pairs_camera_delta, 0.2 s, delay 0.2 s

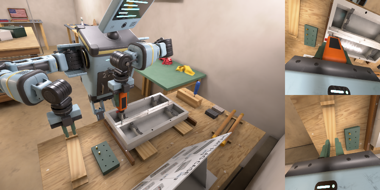R -310 163 608, -6 84 54, 80 -28 52, 17. L -102 35 693, -6 84 54, 76 -31 57, 42. Base. Camera 643, 6 -84 -54

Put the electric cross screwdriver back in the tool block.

R: position x=+0 y=+0 z=+1 | L: position x=+16 y=-32 z=-5 grip=-10 | base forward=+0 left=+0 turn_left=+0.0
